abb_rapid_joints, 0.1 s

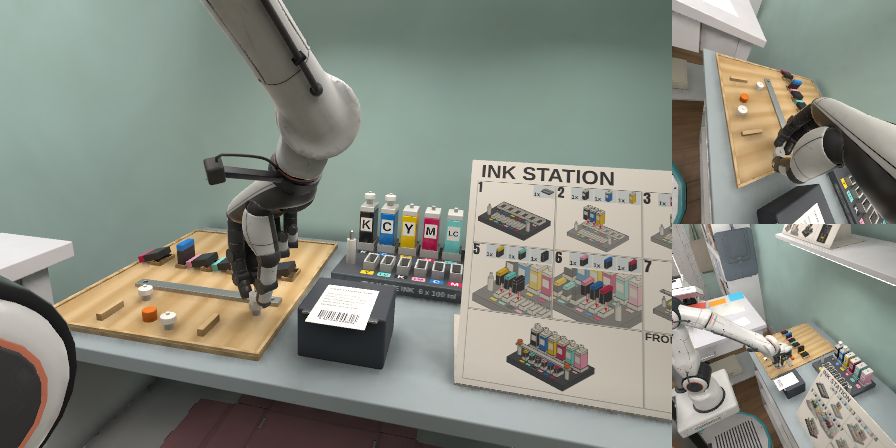R joints 18 -3 134 37 51 -115, 478 -2 69, 1 -1 -100, 68 73 0, 14, tips 22 49 176, 34 86 178, 9 82 177, -14 57 91, -30 56 82. Torso joints 472. Base. Camera -72 -251 347, 93 23 -28, 24 -97 2
MoveAbsJ [18.2,-3.1,133.5,37.5,51.3,-115.3], vmax, fine, tool0;
g_MoveTo 13.6;
Set_thumb [21.9,49.3,176.3];
Set_index [33.8,86.0,178.1];
Set_middle [9.0,82.3,177.3];
Set_ring [-13.7,57.0,91.0];
Set_little [-30.0,55.7,81.7];
Set_torso [471.8];
Set_base [0.0,0.0,0.0];

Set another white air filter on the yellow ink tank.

MoveAbsJ [18.7,0.0,126.8,35.4,50.3,-107.1], vmax, fine, tool0;
g_MoveTo 0.0;
Set_thumb [22.5,57.7,174.1];
Set_index [32.9,80.5,176.6];
Set_middle [9.0,78.8,176.0];
Set_ring [-13.7,57.0,87.1];
Set_little [-29.0,56.7,77.9];
